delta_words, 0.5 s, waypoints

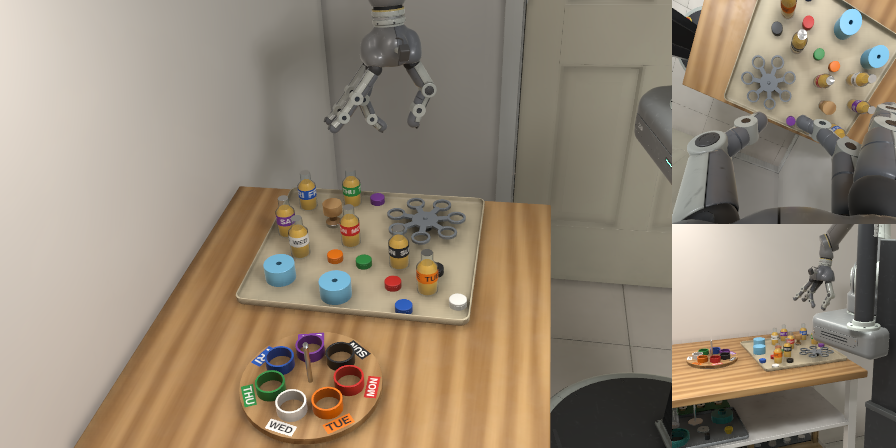R 62 638 1262, 2 98 -22, -99 -2 -15, 39, tips 0 -35 175, 30 120 161, 0 27 177, -30 120 161. Camera 864, -5 57 82, 100 8 0

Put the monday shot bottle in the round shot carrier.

R left 68 down 65 near 57 tipnear 5 cw 32 tipleft 2 open 4t500501500i500505496m500504501r500504496
